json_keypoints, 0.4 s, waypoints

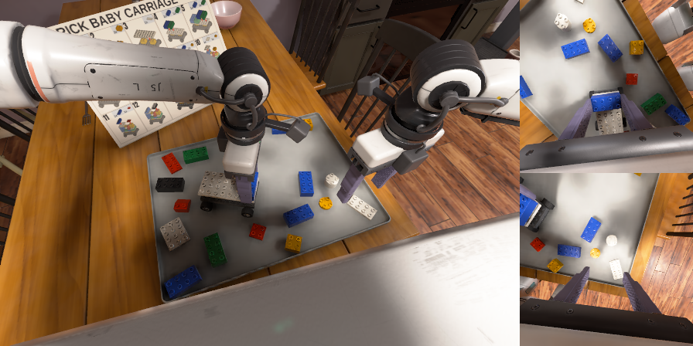R 320 -277 866, 1 0 -100, 16 -99 0, 76. L 399 -58 844, 0 0 -100, -92 39 0, 62. Base. Head -14 57. Camera 138 -17 1291, 53 -13 -84, -24 -97 0
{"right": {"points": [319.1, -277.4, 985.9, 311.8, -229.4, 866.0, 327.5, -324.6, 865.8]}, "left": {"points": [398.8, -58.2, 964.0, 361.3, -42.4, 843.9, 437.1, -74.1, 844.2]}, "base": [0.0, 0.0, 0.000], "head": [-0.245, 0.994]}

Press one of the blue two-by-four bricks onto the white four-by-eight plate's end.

{"right": {"points": [319.1, -277.3, 985.9, 311.9, -229.3, 866.0, 327.6, -324.5, 865.8]}, "left": {"points": [399.0, -58.4, 953.1, 365.1, -44.3, 833.3, 431.8, -72.3, 832.9]}, "base": [-0.1, 0.0, 0.000]}
